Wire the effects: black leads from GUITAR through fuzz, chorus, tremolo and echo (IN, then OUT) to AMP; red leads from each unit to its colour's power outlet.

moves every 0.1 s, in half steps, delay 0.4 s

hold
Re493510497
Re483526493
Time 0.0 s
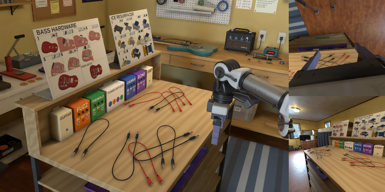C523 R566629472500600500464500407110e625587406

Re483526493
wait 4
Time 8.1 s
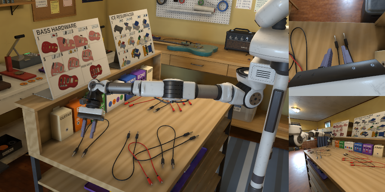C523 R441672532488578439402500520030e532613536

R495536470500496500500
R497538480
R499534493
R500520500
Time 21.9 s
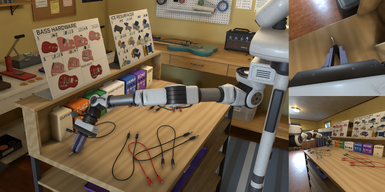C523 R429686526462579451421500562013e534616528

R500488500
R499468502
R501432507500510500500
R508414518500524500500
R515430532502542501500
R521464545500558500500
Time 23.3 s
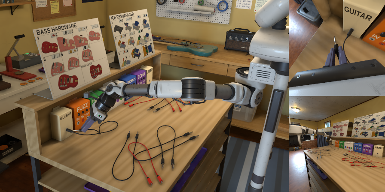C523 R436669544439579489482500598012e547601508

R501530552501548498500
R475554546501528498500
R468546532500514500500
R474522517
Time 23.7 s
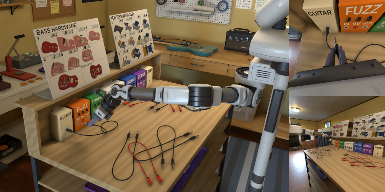C523 R442668556441579519531500595012e553604499

R484504508
R491502505
R494502504
R495500502
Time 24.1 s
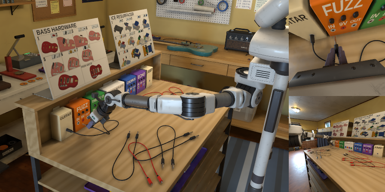C523 R438676564447579530549500587012e548615502

hold
hold
hold
R495500502
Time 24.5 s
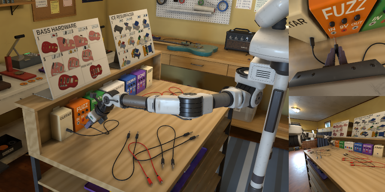C523 R436677565447579530549500587012e546616505

R490498504
R487498506
R489500506
R489500506
R491500505
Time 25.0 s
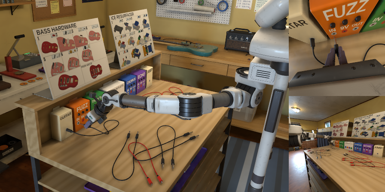C523 R435677566446579530549500587012e545616505

R494500504
R497500501
hold
hold
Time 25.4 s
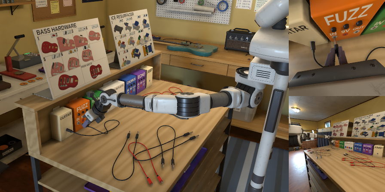C523 R433677567447579530549500587012e544617508

R491500505
R483500510
R478500513
R478500513
R476500512501498503500
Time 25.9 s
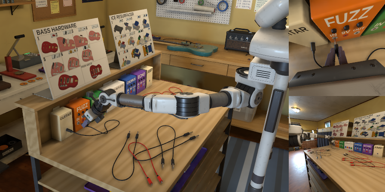C523 R432677567447579530549500587012e543617509

R473500513
R476500512
R481500510
hold
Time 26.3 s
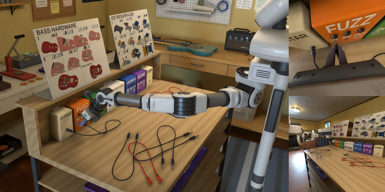C523 R429677569447579530549500587012e541619513

hold
R490500504
R497500501
R501500498
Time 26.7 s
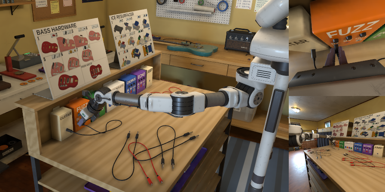C523 R427677570447580530549499587012e539619516

hold
R501498498
hold
hold
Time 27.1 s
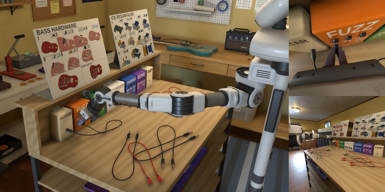C523 R427677570447579530549500587012e539619515

R501498498500500500510
hold
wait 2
R505494498
R511482494
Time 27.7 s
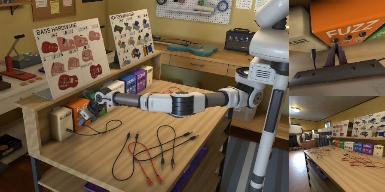C523 R427677570446579530549500587015e540619514

R529462486500504500500
R552440478500512500500
R575444470500526500508
R593466473500548500500
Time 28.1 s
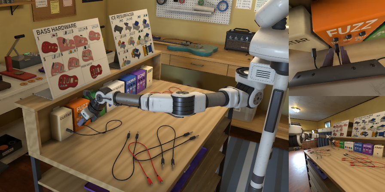C523 R428676569446579530548500587022e540618514

R603488475500564500500
R602498477500570500500
R602500477500570500500
R605502475500570500500
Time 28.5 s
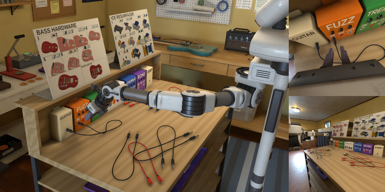C523 R440665565450579537560500580022e547613503

R606504474500570500500
R603508475499570497500
R589524478499562497500
R565552483501546498500
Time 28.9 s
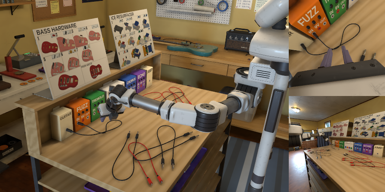C523 R462664560473579556591501542030e558621490

R539562490501526498500
R517550494501512498500
R505530498
R500518500
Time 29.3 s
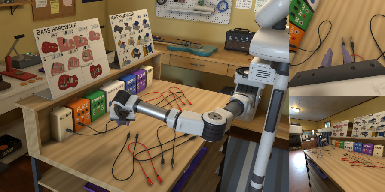C523 R482668555501579561600501498030e564627485

R500508500
R500504500
hold
hold
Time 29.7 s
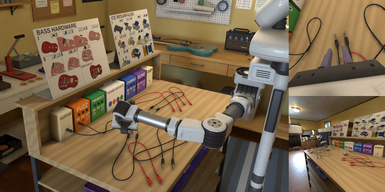C523 R485677554506578562599500489030e566634485

hold
R502506516
R505514530499498502500
R507524537497496501500
R504530532
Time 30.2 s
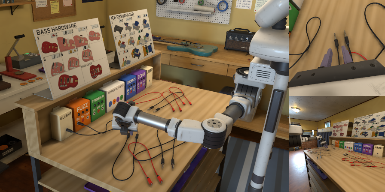C523 R485678554506579562599500490030e566634485

R503530520
R501528509
R501518503
hold
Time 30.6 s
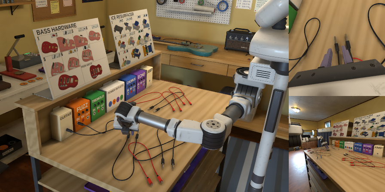C523 R486681560505579561600500491030e565635485

hold
R500500500500500500470
hold
hold
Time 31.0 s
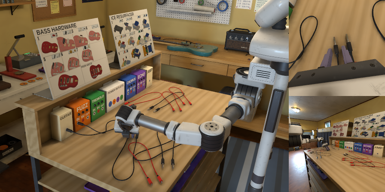C523 R486686561505579561600501491030e565638486

hold
hold
hold
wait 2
R500486500
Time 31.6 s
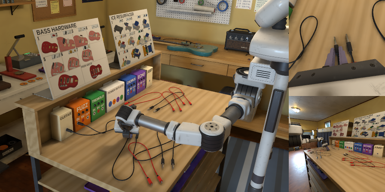C523 R486686561505579561600500491012e565638486

R497466501501498498500
R490434504501490498500
R478416511500478500500
R459432520500460500500
